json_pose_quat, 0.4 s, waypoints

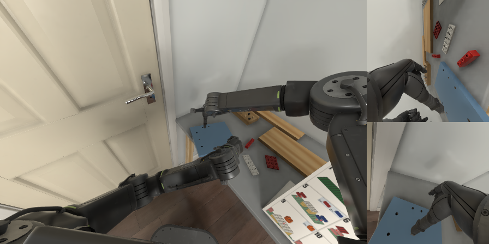R 610 -41 865, 0 0 -100, 100 5 0, 59, tips 14 -11 103, 13 85 105, 5 36 63, -8 34 56, -18 33 50. L 461 -135 862, 67 24 -70, -37 93 -4, 59, tips 13 10 103, 13 -86 105, 5 -36 63, -8 -34 55, -18 -33 50. Base. Camera 133 9 1344, 68 8 -73, 12 -99 0
{"right": {"position": [0.610, -0.041, 0.865], "rotation": [0.002, -0.690, -0.723, -0.001], "gripper": 0.059, "thumb": [0.014, -0.011, 0.103], "index": [0.013, 0.085, 0.105], "middle": [0.005, 0.036, 0.063], "ring": [-0.008, 0.034, 0.056], "little": [-0.018, 0.033, 0.050]}, "left": {"position": [0.461, -0.135, 0.862], "rotation": [0.385, -0.183, 0.903, 0.055], "gripper": 0.059, "thumb": [0.013, 0.010, 0.103], "index": [0.013, -0.086, 0.105], "middle": [0.005, -0.036, 0.063], "ring": [-0.008, -0.034, 0.055], "little": [-0.018, -0.033, 0.050]}, "base": [0.000, 0.000, 0.000]}

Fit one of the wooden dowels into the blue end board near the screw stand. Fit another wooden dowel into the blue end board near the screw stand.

{"right": {"position": [0.609, -0.041, 0.866], "index": [0.013, 0.089, 0.103], "middle": [0.005, 0.036, 0.062], "ring": [-0.008, 0.033, 0.057]}, "left": {"thumb": [0.013, 0.010, 0.104], "index": [0.013, -0.088, 0.104]}, "base": [0.038, 0.003, -0.081]}
